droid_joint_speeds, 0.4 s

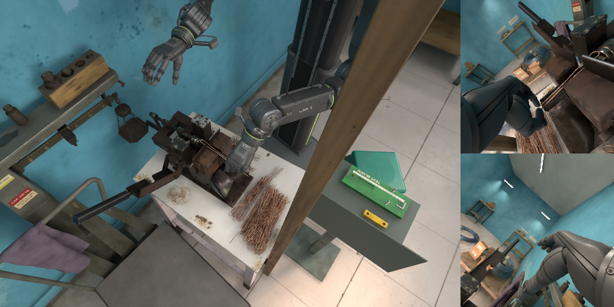R joints 12 29 -37 119 -17 -42 47, 539 -83 375, 64 19 -74, 71 21 67, 81, tips 13 -10 103, 18 89 104, 3 90 105, -11 90 102, -24 88 86. L joints 7 12 -20 94 -1 -61 33, 514 157 173, 2 -8 -100, -99 -14 -1, 0, tips 15 -29 91, 16 -46 92, 5 -37 55, -8 -35 49, -18 -35 44. Torso joints 944. Base. Camera 785 436 925, -34 -37 -87, -72 70 -2

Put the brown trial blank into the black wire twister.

[0.00, 0.00, 0.00, 0.00, 0.00, 0.00, 0.00, 0.00, 0.000, 0.000, 0.000, 0.000, 0.000, 0.000, 0.000, 0.000, 0.000, 0.000, 0.000, 0.000, 0.000, 0.000, 0.000, 0.00, 0.00, 0.00, 0.00, 0.00, 0.00, 0.00, 0.88, 0.000, 0.017, 0.003, -0.003, -0.018, 0.000, 0.000, 0.000, 0.000, 0.000, 0.000, 0.003, 0.000, 0.000, 0.000, 0.000, 0.000, 0.000, 0.000]
